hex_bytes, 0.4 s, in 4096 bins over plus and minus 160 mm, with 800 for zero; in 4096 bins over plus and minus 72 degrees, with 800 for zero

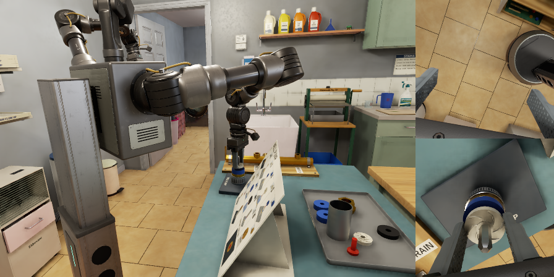R 116 387 977, 0 100 0, -53 0 -85, 44. L -363 28 1383, 20 98 -1, -4 0 -100, 110. Base. Camera 490, -1 27 96, 100 3 0

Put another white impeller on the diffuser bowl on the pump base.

8057FF84B800800800A43800800800800800800000800800800
